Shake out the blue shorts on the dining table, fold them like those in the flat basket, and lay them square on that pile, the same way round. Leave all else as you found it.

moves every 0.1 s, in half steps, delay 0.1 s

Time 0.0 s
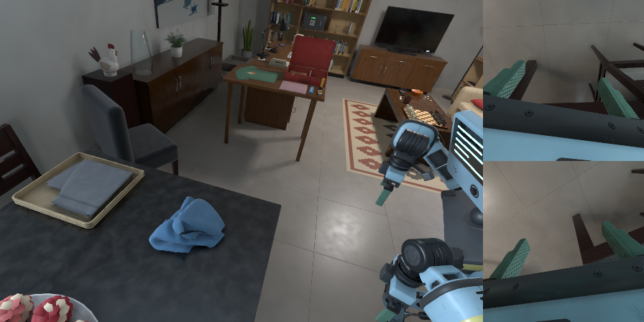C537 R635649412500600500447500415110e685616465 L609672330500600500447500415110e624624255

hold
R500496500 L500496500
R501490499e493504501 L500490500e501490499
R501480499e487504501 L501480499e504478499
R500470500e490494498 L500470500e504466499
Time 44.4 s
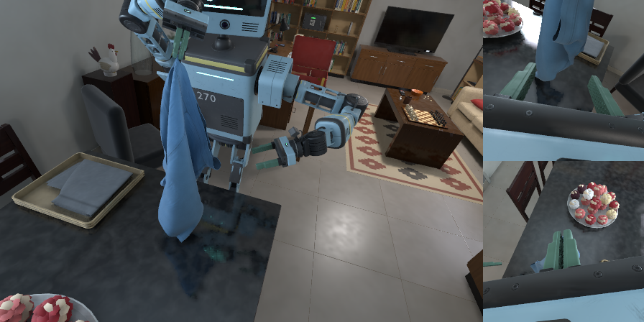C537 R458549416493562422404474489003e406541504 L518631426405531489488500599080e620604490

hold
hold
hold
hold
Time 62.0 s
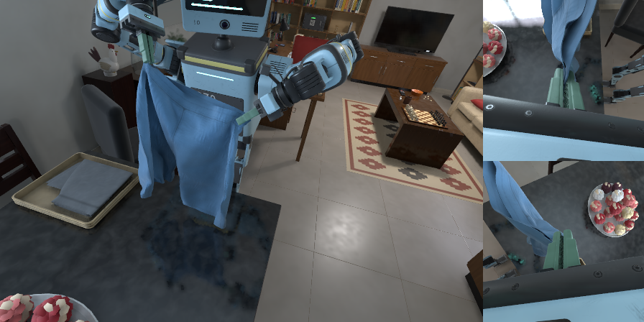C537 R435559431524577441443462427003e376554511 L502590415427567511536524590004e585546471

R487520512501482507500 L516460493482488484500e506482527
R487520512503484509500 L516458493482488484500e508486526
R488518514501484510500 L516456493481488485500e505484523
R488520514501482510500 L517458492482488487500e504484521
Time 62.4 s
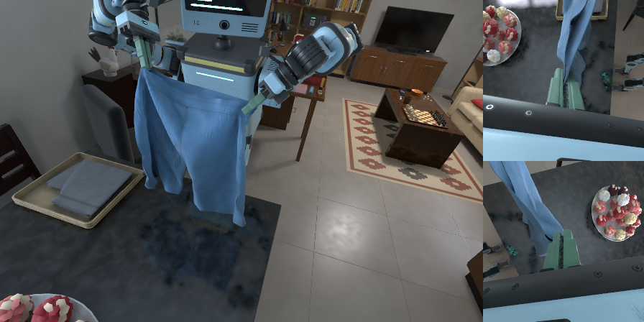C537 R433564434526579445455460420003e372557512 L506581413435576496532532589004e586542477

R488520514503482509500 L516458493483490485500e501486521
R487522512503482509500 L516460493483490485500e498488518
R487518509501484507500 L516462493483490485500e499488517
R493508507500490506500 L513472496489492491500e501492513
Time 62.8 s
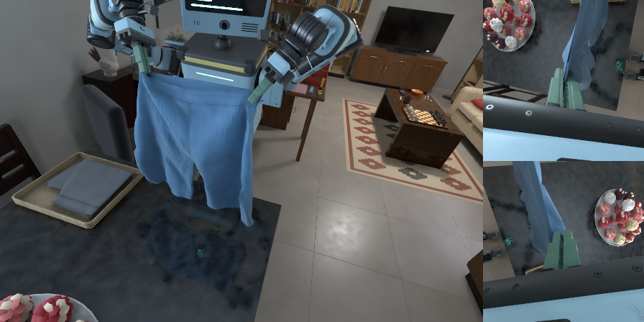C537 R430569437528582450469458415003e368560513 L509572412445581480529540587004e586539482

R496504504
hold
R497498500501500501500
hold
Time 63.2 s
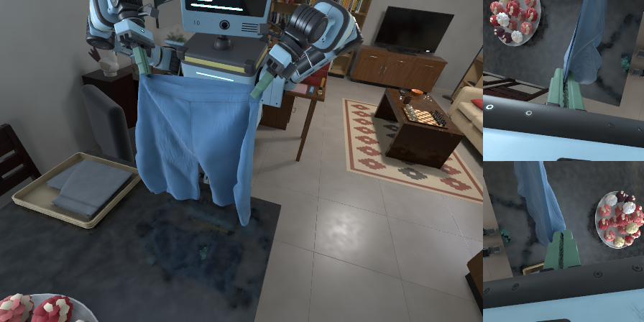C537 R430570437529582450472458414003e367561513 L510570411448582476528543586004e586538484

hold
hold
hold
hold
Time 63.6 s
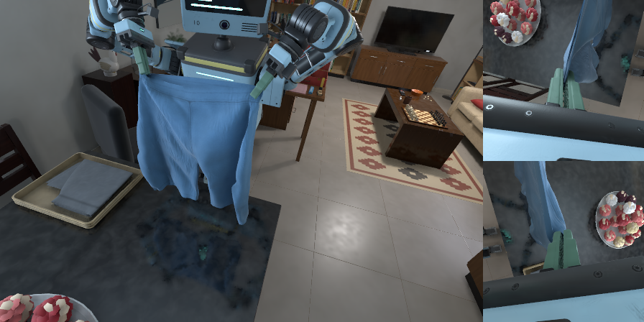C537 R430570438529582451472458414003e368561513 L510569412448582476528543586004e586538484

hold
hold
hold
hold
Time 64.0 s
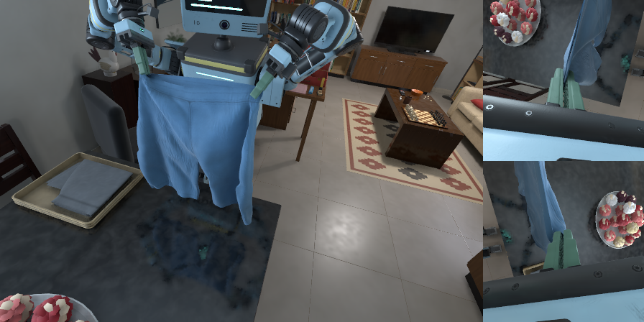C537 R430570437529582451472458414003e368561513 L510569411448582476528543586004e586538484

hold
hold
hold
hold
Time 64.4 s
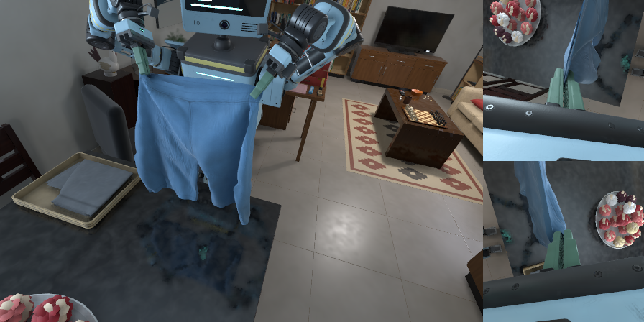C537 R430570437529582451472458414003e368561513 L510569411448582476528543586004e586538484

hold
hold
hold
hold
